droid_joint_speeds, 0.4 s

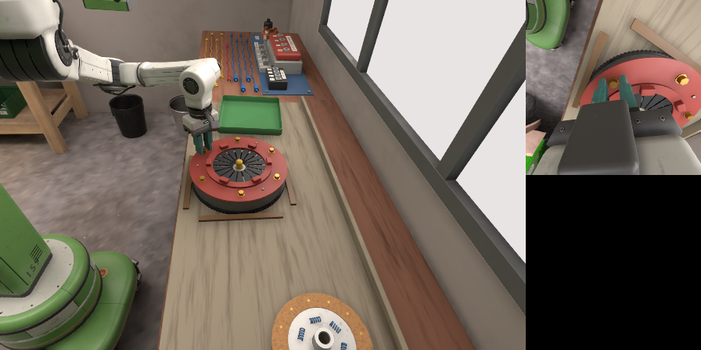R joints -102 59 94 123 -62 -104 -154, 598 182 115, 0 0 -100, 71 70 0, 23. Torso joints 548. Base. Camera 750 -564 696, 4 73 -68, 100 0 6

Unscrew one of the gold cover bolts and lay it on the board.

[0.01, 0.08, 0.05, 0.00, -0.04, 0.08, 0.40, 0.76, 0.000, 0.000, 0.000, 0.000]
